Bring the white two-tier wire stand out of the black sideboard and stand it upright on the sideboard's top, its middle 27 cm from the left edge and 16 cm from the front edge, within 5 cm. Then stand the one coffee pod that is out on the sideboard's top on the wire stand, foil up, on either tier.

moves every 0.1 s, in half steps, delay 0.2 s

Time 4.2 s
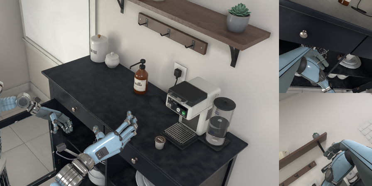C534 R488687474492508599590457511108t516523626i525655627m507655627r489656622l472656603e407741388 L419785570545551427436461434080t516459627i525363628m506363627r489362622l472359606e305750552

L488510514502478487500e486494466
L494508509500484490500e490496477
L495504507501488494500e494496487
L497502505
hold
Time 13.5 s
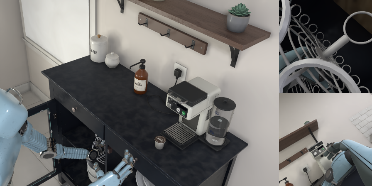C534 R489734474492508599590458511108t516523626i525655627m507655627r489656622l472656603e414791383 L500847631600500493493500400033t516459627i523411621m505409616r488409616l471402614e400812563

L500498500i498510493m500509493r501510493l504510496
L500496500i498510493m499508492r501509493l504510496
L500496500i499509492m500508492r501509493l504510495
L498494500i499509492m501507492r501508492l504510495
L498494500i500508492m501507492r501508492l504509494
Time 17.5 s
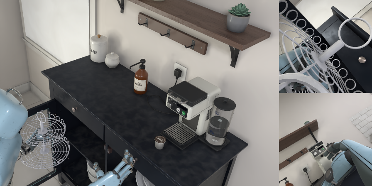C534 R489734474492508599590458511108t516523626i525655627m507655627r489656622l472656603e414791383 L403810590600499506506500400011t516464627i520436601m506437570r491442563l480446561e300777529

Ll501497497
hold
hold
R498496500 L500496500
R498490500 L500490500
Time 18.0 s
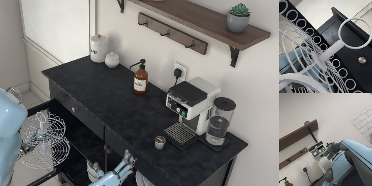C534 R489734474492508599590458511108t516523626i525655627m507655627r489656622l472656603e413790383 L403810591600499507507500400011t516464627i520436601m506437570r491441562l479443558e300777529

R496482499e499480496 L498482500e496490489
R496472499500500498500e493464495 L498474498e496484487
R498466498e491456496 L498468498e494480489
R498464500e493452497 L498464500e494476489
R500456500500500500500e495448497 L498454500e492472487
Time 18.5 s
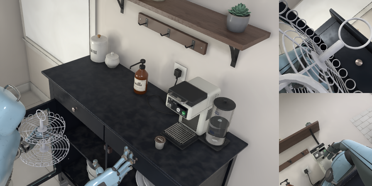C534 R488729474492508599589457511108t516523626i525655627m507655627r489656622l472656603e413786382 L403805590600499506506500400011t516464627i520436601m506437570r491441562l479443558e300775528

R498448500e498446498 L498446498e491468485
R498452500e496448499 L500450498e493470485
R500460498e491448497 L498458500e494474489
R500462498e491448496 L498462500e495474493
R500462500e493450497 L498460500e495474493
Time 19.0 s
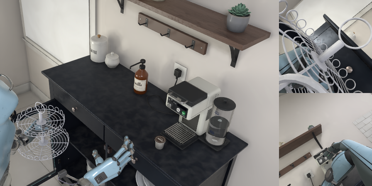C534 R488716474492508599589457511108t516523626i525655627m507655627r489656622l472656603e412771382 L403792590600499506506500400011t516464627i520436601m506437570r491441562l479443558e298768525

R500462500e493452497 L500462498e496474491
R500462498e493450497 L500460498e496472491
R500462498e493450497 L498460500e497472492
R500464500e493450497 L498462500e497472492
R500460500e493448497 L500460498e496472491
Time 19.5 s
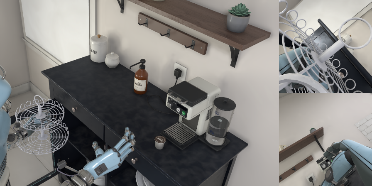C534 R488705474492508599589457511108t516523626i525655627m507655627r489656622l472656603e410757381 L403782591600499506506500400011t516464627i520436601m506437570r491441562l479443558e297761523

R500458498e493446497 L500458498e497470492
R500458498e493446497 L498456500e497468492
R500460498e493446497 L498458500e499468492
R500460500e495446497 L498458498e498468490
R502460498e496450499 L498458498e498468490
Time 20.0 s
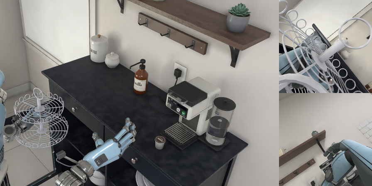C534 R488694474492508599589457511108t516523626i525655627m507655627r489656622l472656603e409742380 L403770591600499506506500400011t516464627i520436601m506437570r491441562l479443558e296753522

R500460498e496454501 L500456500e499468492
R500462500e495460505 L500460500e499468494
R502462500e495464507 L498460498e499466492
R500460498e496466509 L498458498e498466490
R500460498e496470509 L498460498e499466492
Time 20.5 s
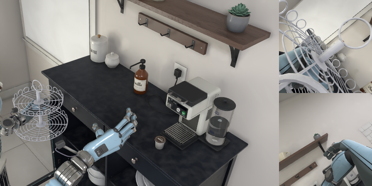C534 R488683474492508599589457511108t516523626i525655627m507655627r489656622l472656603e407729380 L403759591600499506506500400011t516464627i520436601m506437570r491441562l479443558e296744520

R500462500e496470509 L498462500e499468494
R500464500e496468509 L500462500e499468494
R500462498e496466509 L500458500e499466492
R500460498e497466509 L498458498e499464492
R500462500e497468509 L498460498e499464492
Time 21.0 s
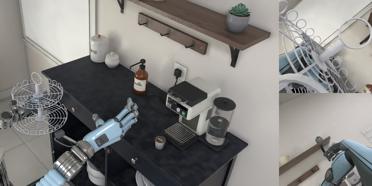C534 R488672474492508599589457511108t516523626i525655627m507655627r489656622l472656603e406720382 L403748591600499506506500400011t516464627i520436601m506437570r491441562l479443558e296735519

R502462500e497468509 L498462498499500504500e501464492
R502462498e497468509 L498460500e501464492
R500462498e497468509 L498460500e501464494
R500466500500500502500e496472509 L500466498e501466496
R500474500e494478511 L500474498e502466498
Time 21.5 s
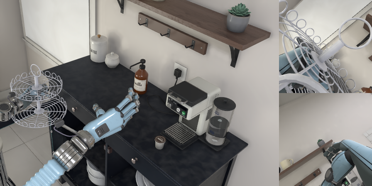C534 R488662474492509599589457511108t516523626i525655627m507655627r489656622l472656603e405711385 L403737591600500507507500400011t516464627i520436601m506437570r491441562l479443558e296725517

R500484500e496486509 L498482498e501476496
R500490500e499494504 L498488498e501488494
Le501496494
hold
hold
